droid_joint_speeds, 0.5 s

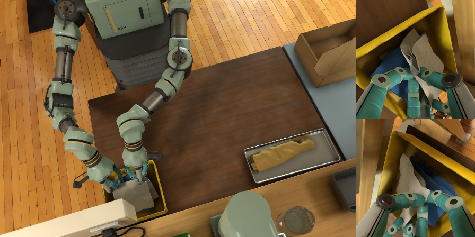R joints 64 24 -35 75 78 -105 -118, 717 -217 897, 52 18 -84, -85 11 -51, 15, tips 0 7 136, 5 20 147, -7 19 148. L joints 86 -10 -83 46 83 -79 -94, 705 -130 893, 52 -17 -84, 85 11 51, 3, tips 0 10 147, 8 -6 147, -5 -7 145. Torso joints 281. Base. Camera 1003 17 1953, -42 5 -91, 27 96 -7

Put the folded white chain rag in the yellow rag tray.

[0.04, -0.03, -0.03, -0.14, 0.17, -0.14, 0.00, 1.00, 0.000, 0.000, 0.000, 0.000, 0.000, 0.000, 0.000, 0.000, 0.000, -0.02, -0.06, 0.08, -0.18, 0.18, -0.09, -0.17, 1.00, 0.000, 0.000, 0.000, 0.000, 0.000, 0.000, 0.000, 0.000, 0.000, 0.000, 0.000, 0.000, 0.000]
